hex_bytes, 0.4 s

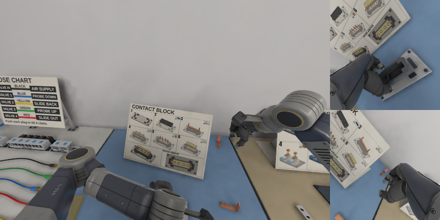R 266 345 341, 0 100 0, -3 0 100, 10, tips 15 29 124, 15 64 126, 6 44 74, -10 40 66, -22 39 59. L -17 516 200, -22 97 -7, -10 -10 -99, 27, tips 15 -16 124, 15 -70 125, 6 -45 62, -10 -42 56, -22 -42 51. Base. Camera 574, 0 52 86, 100 0 0

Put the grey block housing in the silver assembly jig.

80E8017FD800800800E568008008008008008008008008008008008008008008008168068317F78047F6E00800800800800800800800800800800800800800800800800800800
